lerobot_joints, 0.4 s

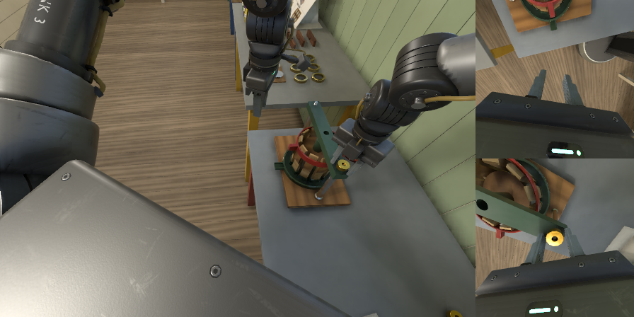R joints 119 3 -131 102 -47 21 -152, 505 -77 231, 0 0 -100, -36 -93 0, 39. L joints 120 23 -115 104 -70 23 85, 519 182 312, 0 -1 -100, -99 -10 0, 34. Torso joints 738. Base. Camera 114 34 682, 50 27 -82, 47 -88 0
{"right_j1.pos": 119.1, "right_j2.pos": 3.1, "right_j3.pos": -130.8, "right_j4.pos": 102.4, "right_j5.pos": -46.8, "right_j6.pos": 20.7, "right_j7.pos": -152.1, "right_grip.pos": 35, "left_j1.pos": 119.7, "left_j2.pos": 23.2, "left_j3.pos": -115.4, "left_j4.pos": 103.9, "left_j5.pos": -70.1, "left_j6.pos": 23.5, "left_j7.pos": 84.7, "left_grip.pos": 31, "t1.pos": 737.5, "forward.pos": 0.0, "left.pos": 0.0, "turn_left.pos": 0.0}

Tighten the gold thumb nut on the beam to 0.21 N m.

{"right_j1.pos": 119.2, "right_j2.pos": 3.2, "right_j3.pos": -130.7, "right_j4.pos": 102.5, "right_j5.pos": -46.8, "right_j6.pos": 20.8, "right_j7.pos": -152.1, "right_grip.pos": 0, "left_j1.pos": 119.7, "left_j2.pos": 23.1, "left_j3.pos": -115.4, "left_j4.pos": 103.9, "left_j5.pos": -70.1, "left_j6.pos": 23.5, "left_j7.pos": 84.7, "left_grip.pos": 31, "t1.pos": 737.6, "forward.pos": 0.0, "left.pos": 0.0, "turn_left.pos": 0.0}
